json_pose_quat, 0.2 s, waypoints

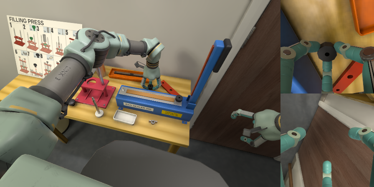R 453 -292 988, 40 13 -91, 91 2 41, 80, tips 0 -48 147, 42 24 147, -42 24 147. L 622 122 904, 0 0 -100, 97 26 0, 27, tips 0 21 146, 19 -11 146, -19 -11 146. Base. Head 17 50. Camera 100 21 1476, 61 19 -77, 29 -96 0
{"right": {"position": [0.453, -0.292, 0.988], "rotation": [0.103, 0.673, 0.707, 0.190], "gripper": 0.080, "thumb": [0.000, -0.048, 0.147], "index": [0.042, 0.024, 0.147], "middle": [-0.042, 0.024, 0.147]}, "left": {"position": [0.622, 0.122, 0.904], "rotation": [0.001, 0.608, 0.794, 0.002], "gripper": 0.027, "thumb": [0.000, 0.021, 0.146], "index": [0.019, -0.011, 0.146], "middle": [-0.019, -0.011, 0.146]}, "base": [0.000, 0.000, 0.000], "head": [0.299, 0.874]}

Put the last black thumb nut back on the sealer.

{"right": {"thumb": [0.000, -0.049, 0.147], "middle": [-0.042, 0.023, 0.147]}, "left": {"position": [0.622, 0.122, 0.910], "gripper": 0.012, "thumb": [0.000, 0.012, 0.143], "index": [0.007, -0.004, 0.140], "middle": [-0.005, -0.003, 0.140]}, "head": [0.297, 0.873]}
